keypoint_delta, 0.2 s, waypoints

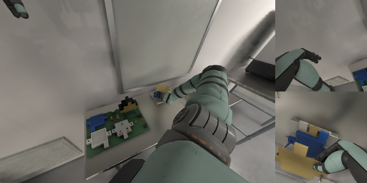R 215 560 617, 3 3 100, -18 98 -3, 0, tips 13 33 105, 19 44 106, 4 47 105. L -258 2 268, 0 100 0, 72 0 -70, 81, tips 13 10 103, 18 -89 104, 3 -90 105. Base. Head -46 41. Camera 691, 0 66 75, 100 0 0

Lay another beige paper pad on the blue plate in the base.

R499510500502496499502496500t503515495i498489496m500495498 L500500500 B500500500
